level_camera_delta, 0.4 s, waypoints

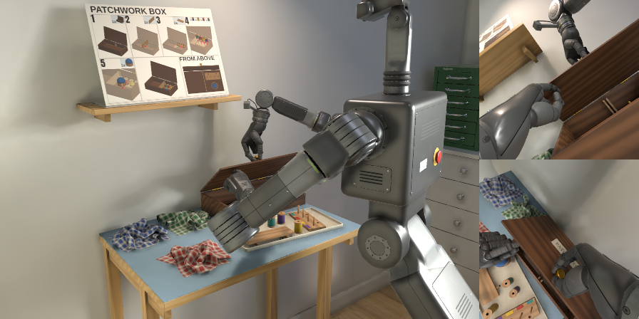R 58 402 1521, 29 84 -45, -75 50 44, 3, tips 15 36 122, 24 53 124, 9 56 125, -10 43 56, -22 42 51. L -26 486 1413, -37 53 76, 23 85 -48, 0, tips 33 -78 94, 29 -110 121, 5 -40 64, -10 -38 59, -22 -37 55. Base. Camera 604, 0 26 97, 100 2 0

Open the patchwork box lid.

R500500500500500500506t500496500i500503500m500504500r500500500l501499500 L500500500t500500500i500500500m500501500r500500500l500501500 B500500500
